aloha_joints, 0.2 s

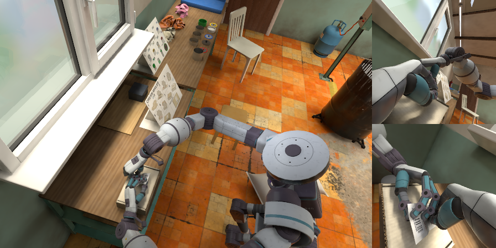R joints 110 24 -68 92 63 -70 20, 828 87 103, 0 0 -100, 72 69 0, 0, tips 21 50 152, 30 64 154, 6 63 153. L joints 123 52 -115 90 37 53 95, 757 111 123, -27 -93 -24, -72 36 -59, 2, tips 22 -54 150, 30 -68 149, 6 -85 154. Torso joints 268. Base. Camera 539 637 1328, 8 -64 -77, -95 -28 13
[2.153, 0.914, -2.014, 1.562, 0.645, 0.927, 1.658, 0.02, 0.022, -0.054, 0.150, 0.030, -0.068, 0.149, 0.006, -0.085, 0.154, 1.925, 0.422, -1.194, 1.614, 1.095, -1.221, 0.355, 0.00, 0.021, 0.050, 0.152, 0.030, 0.064, 0.154, 0.006, 0.063, 0.153, 0.268, 0.000, 0.000, 0.000]

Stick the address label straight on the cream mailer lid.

[2.155, 0.913, -2.015, 1.559, 0.643, 0.929, 1.661, 0.00, 0.023, -0.064, 0.146, 0.030, -0.062, 0.146, 0.006, -0.086, 0.154, 1.918, 0.425, -1.198, 1.617, 1.089, -1.215, 0.352, 0.00, 0.024, 0.072, 0.144, 0.029, 0.049, 0.148, 0.006, 0.057, 0.150, 0.268, 0.000, 0.000, 0.000]
